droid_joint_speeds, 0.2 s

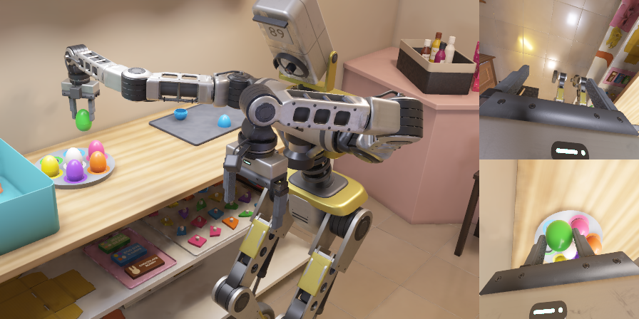R joints 93 38 85 53 90 94 56, 282 -709 146, 0 0 -100, -54 84 0, 50. L joints 131 34 -117 72 -58 98 -148, 499 236 328, 0 0 -100, 0 -100 0, 110. Torso joints 329. Base. Camera 1161 793 882, -66 -59 -46, -69 72 5

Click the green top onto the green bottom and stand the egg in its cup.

[0.00, 0.00, 0.00, 0.01, 0.00, 0.00, -0.01, 0.60, 0.01, 0.01, 0.00, 0.02, 0.00, 0.00, 0.01, 0.00, 0.000, 0.272, 0.000, 0.00]
